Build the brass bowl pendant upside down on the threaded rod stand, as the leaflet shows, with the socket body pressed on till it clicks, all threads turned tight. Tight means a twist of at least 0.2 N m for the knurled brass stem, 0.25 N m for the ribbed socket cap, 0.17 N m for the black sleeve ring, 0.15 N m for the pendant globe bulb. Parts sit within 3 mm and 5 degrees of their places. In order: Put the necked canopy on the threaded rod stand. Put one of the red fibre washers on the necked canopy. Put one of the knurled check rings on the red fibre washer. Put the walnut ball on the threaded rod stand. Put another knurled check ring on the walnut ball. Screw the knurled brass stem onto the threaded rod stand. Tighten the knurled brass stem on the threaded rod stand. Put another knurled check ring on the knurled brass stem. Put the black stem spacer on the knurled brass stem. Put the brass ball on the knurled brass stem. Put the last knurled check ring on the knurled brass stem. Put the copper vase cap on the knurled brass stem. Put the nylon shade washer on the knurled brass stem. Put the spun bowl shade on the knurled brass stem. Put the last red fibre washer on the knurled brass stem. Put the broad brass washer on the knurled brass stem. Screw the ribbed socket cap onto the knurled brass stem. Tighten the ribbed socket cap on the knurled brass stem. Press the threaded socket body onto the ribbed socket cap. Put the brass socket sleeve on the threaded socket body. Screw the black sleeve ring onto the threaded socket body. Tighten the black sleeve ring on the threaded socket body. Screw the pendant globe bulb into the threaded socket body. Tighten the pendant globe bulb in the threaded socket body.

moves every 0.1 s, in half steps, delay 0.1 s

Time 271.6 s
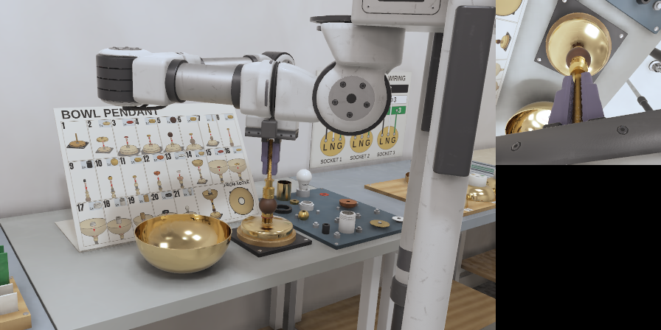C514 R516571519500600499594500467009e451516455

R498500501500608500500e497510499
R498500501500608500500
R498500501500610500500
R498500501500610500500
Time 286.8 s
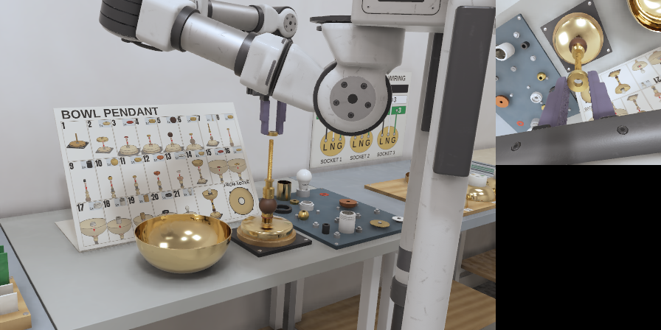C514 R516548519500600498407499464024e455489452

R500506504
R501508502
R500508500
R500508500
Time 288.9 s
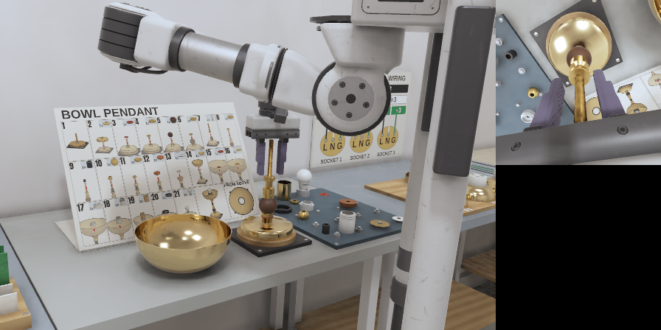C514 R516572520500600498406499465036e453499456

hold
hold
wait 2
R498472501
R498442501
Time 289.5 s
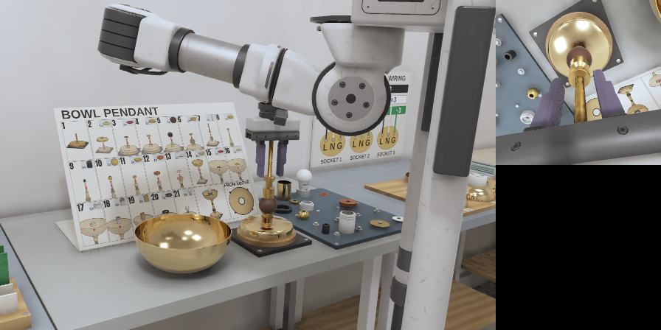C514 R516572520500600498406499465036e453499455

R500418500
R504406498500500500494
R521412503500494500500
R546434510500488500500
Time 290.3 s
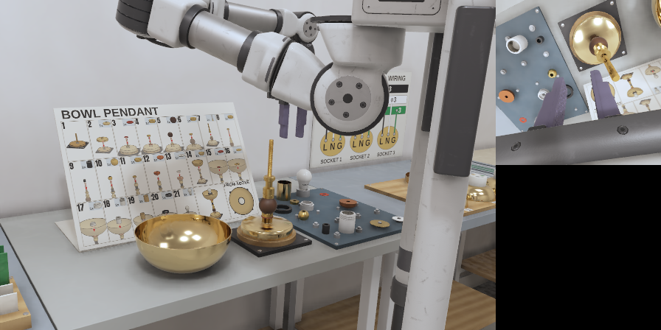C514 R529552522499600499411499454030e459489464

R555590510499480498500e522534562
R552592509502480499500
R549594511502482499500
R546594510502482499500
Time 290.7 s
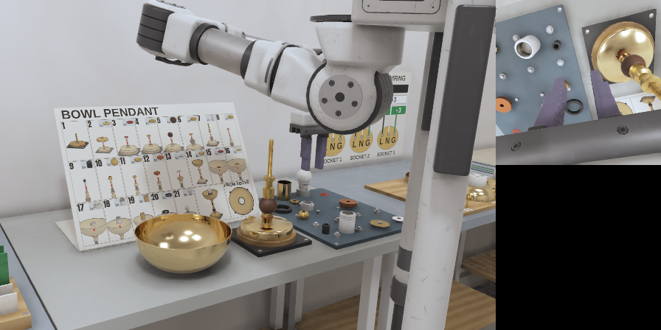C514 R541571525499600499419499442030e464497479

R541594508500482500500
R536590506500484500500
R521574503501488497500
R507554501
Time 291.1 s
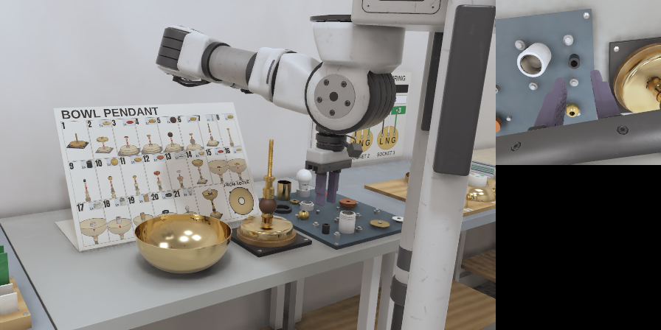C514 R550592526499600498427498432030e471508491

R500530500
R500510500500500500500
hold
R500498500
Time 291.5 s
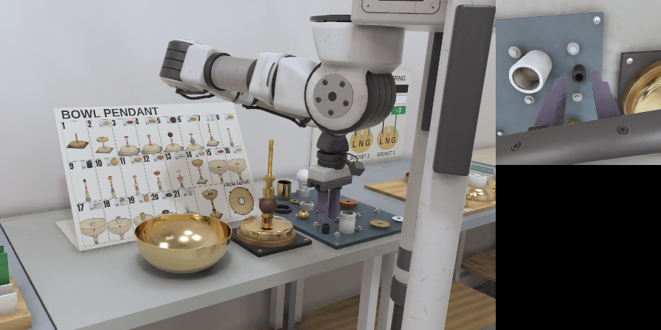C514 R551600527500600499429499430030e472512492

hold
hold
R498514501
R498528501
R498530501
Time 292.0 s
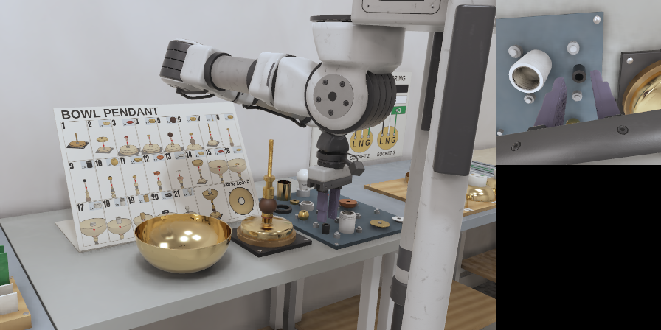C514 R551602527500600499429499430030e472514493

R500524500
R502516499
R500506500
hold
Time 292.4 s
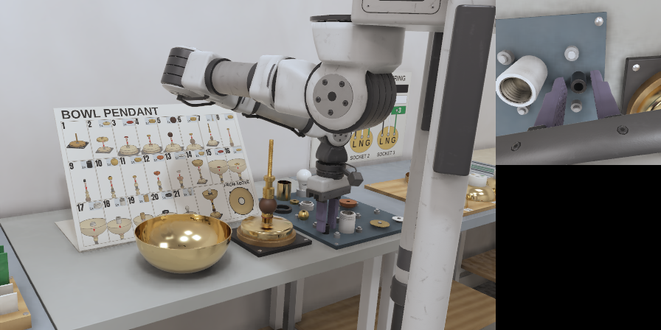C514 R551606527500600499429499430030e472516493

R498498501500500500470
R500500500
hold
hold
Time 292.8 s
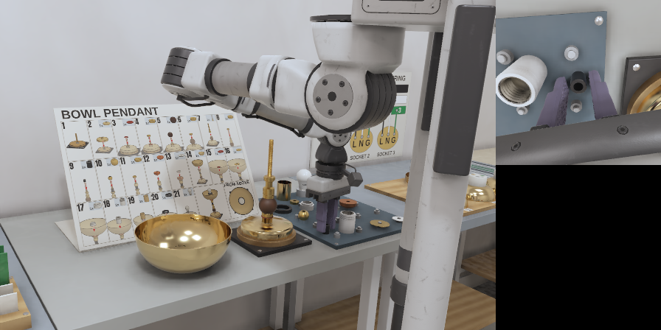C514 R551606527500600499429499430017e472516493

hold
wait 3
R500480500
R497456499500498500500
R488430499500492500500
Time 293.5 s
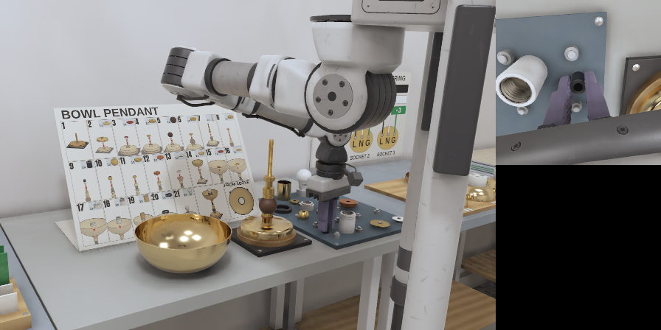C514 R551605527500600499429499430017e472515493

R480412496500488500500
R473404495500486500500
R470404492499486503500
R466404493499486503500
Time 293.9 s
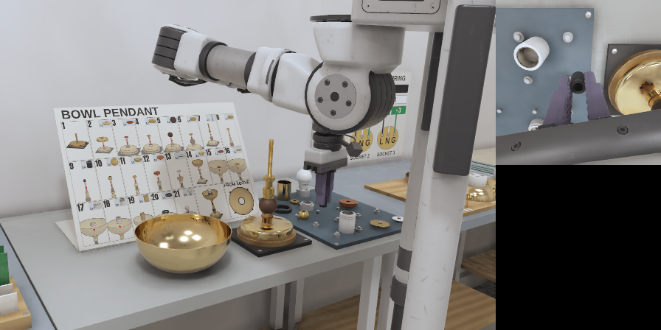C514 R547587526500600499434500425017e468504487

R462406493498486501500
R454410490500486500500
R447412489500486500500
R442416489498486501500
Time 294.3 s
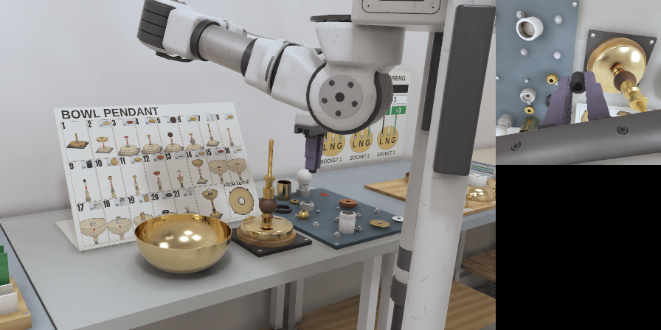C514 R539566524500600499443499418017e463493476

R437422487498486501500
R430432486498486501500
R427446485498486501500
R440476488500488500500
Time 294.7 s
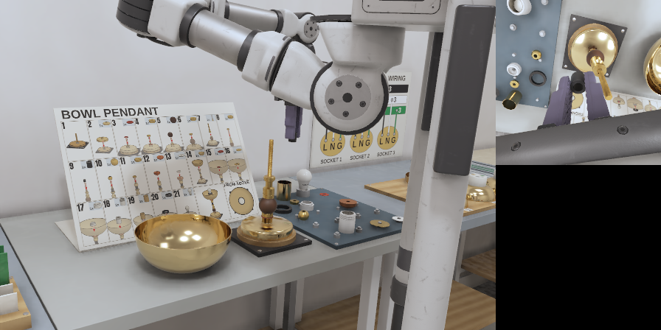C514 R526549521500600499452499412017e458486460

R457502493500492500500
R479508497
R493504499
hold
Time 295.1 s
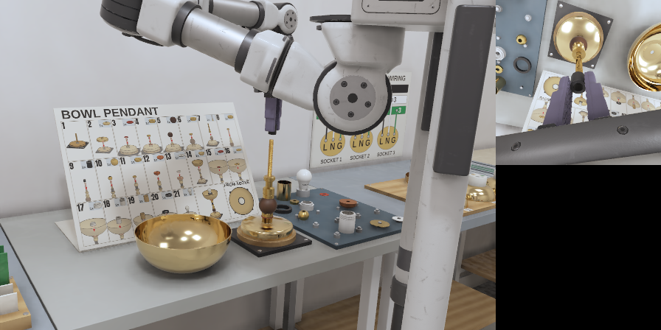C514 R516546520500600499457499410017e456487451

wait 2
R500502500
R500506500
R500508500
R500508500
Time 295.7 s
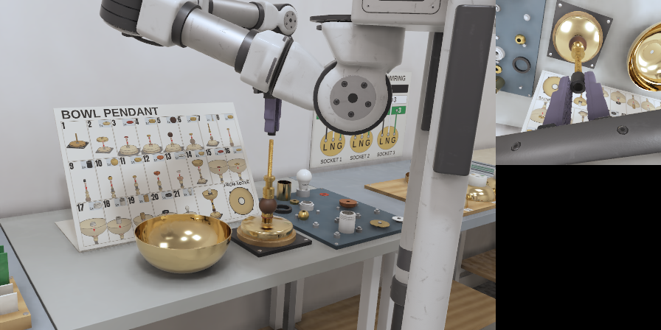C514 R516547519500600499457499410017e456487451

R500510500
R500510500
R500510500
R500510500
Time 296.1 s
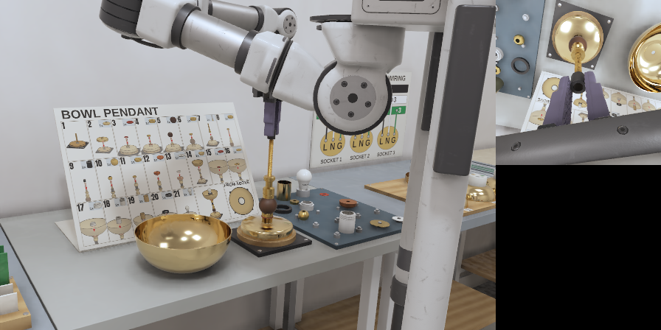C514 R516549520500600499457499410017e455488452

R500510500
R501510502
hold
R500502500
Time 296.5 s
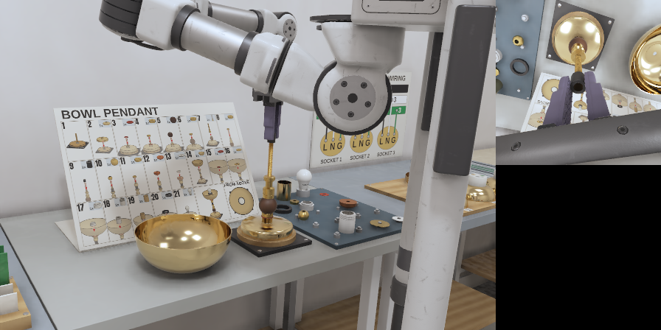C514 R516551520500600498457499410017e455488452

hold
hold
R500524500
R500550500
R501566502
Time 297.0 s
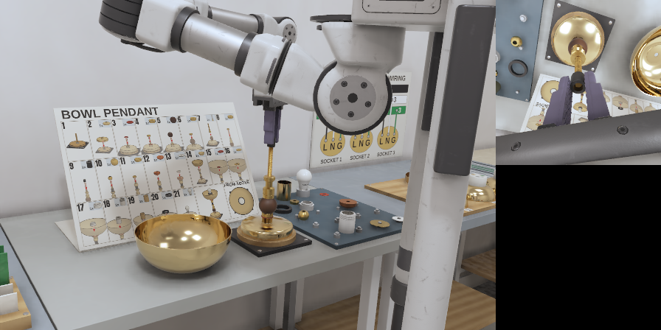C514 R516555519500600498457498410017e455489452

R501568502502500499511
R501560502
R501544502
R501524502
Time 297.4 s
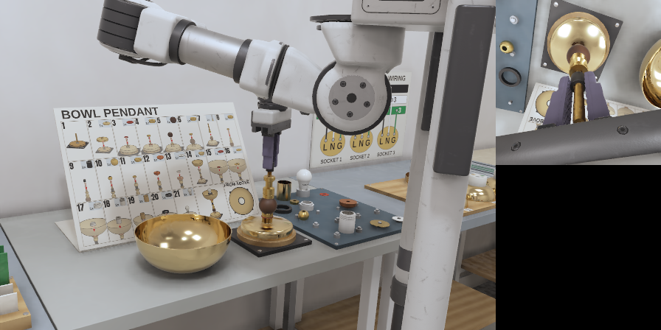C514 R516569519500600499457499410019e454496454

hold
hold
hold
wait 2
R500472500
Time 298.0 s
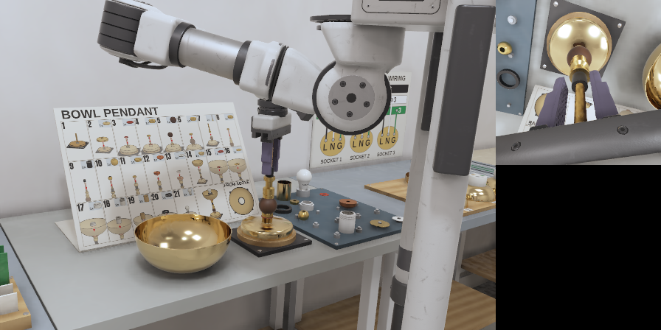C514 R516570520500600499457499410028e453497455

R499444498
R499418498
R502408504498498501512
R517420523498494501500
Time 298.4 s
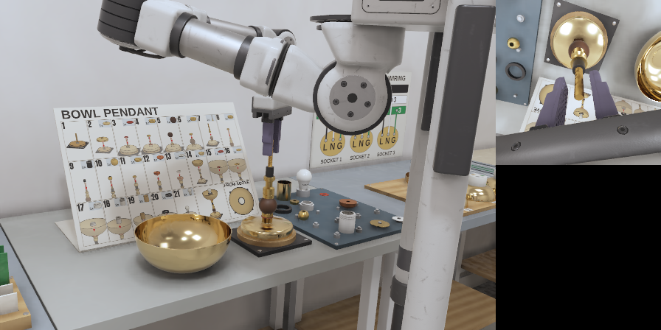C514 R516554520500600499458499409028e455490452

R538448544498488501500
R551498558500484500500
R553542562500482500500
R545572554500482500500
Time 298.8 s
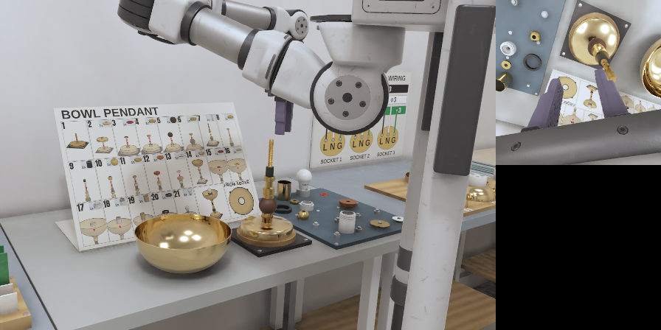C514 R524550529500600499466499406040e460486463

R540586548500482500500
R537592542502482499500
R535596539502482499500
R532596536502482499500
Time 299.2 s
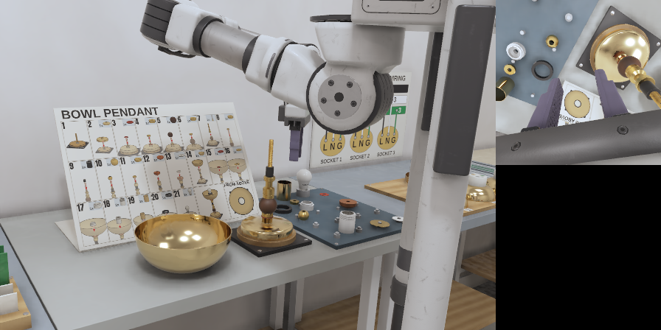C514 R533571541499600498481498402040e467495482

R529596535500482500500
R528596533500482500500
R527592530502484499500
R517576518502488499500
